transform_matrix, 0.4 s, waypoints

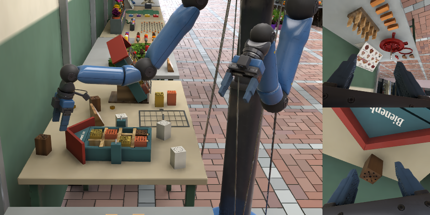R 527 -600 134, 11 -23 -97, 46 87 -15, 70. L 554 132 406, 69 -12 -71, 17 99 0, 72. Base. Camera 1655 456 797, -83 -43 -36, -47 88 2
right matrix: -0.881 0.461 0.105 0.527 0.430 0.874 -0.226 -0.600 -0.196 -0.154 -0.968 0.134; gripper: 0.070
left matrix: -0.699 0.170 0.694 0.554 0.120 0.985 -0.120 0.132 -0.705 0.000 -0.710 0.406; gripper: 0.072
base: 0.000 0.000 0.000

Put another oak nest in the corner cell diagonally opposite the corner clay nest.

right matrix: -0.394 0.905 0.161 0.555 0.795 0.423 -0.434 -0.633 -0.461 -0.043 -0.886 0.135
left matrix: -0.700 0.169 0.694 0.555 0.120 0.986 -0.118 0.132 -0.704 0.001 -0.710 0.406
